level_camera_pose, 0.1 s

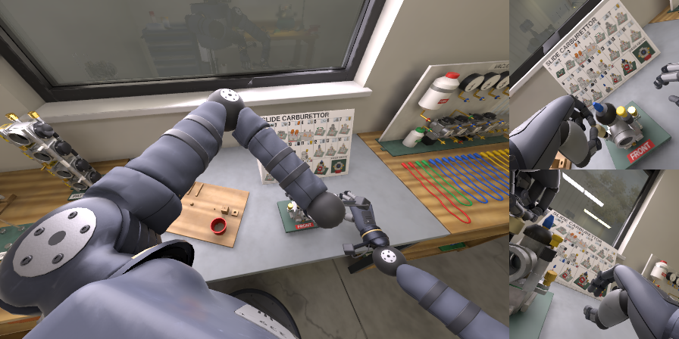R 317 559 331, -16 70 70, 5 -70 71, 23, tips 15 28 124, 24 66 125, 6 66 126, -10 40 66, -21 39 60. L 150 494 297, -1 99 12, 8 12 -99, 0, tips 17 -39 106, 19 -56 108, 7 -44 65, -10 -42 58, -22 -41 52. Base. Head 32 48. Camera 632, 0 74 67, 100 0 0
R579640333484570570505430571023t500500500i500500500m500500500r500500500l500500500 L537623324499599512508512401000t500500500i500500500m500500500r500500500l500500500 B500500500 E500500

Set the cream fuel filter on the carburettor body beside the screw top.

Rt499500500i500501500m499500500 L537624324499599511508512401000t501496498i501503498l501501500
